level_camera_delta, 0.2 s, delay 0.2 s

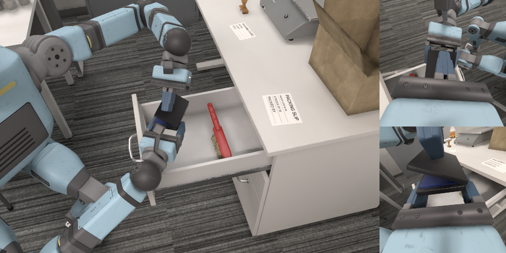R -98 696 608, 28 0 96, 96 0 -28, 72. L -94 621 611, -20 69 -70, -96 0 28, 0. Camera 1001, -4 75 65, 100 5 0

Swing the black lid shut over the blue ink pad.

R500500500500500500490 L483523498500500500500
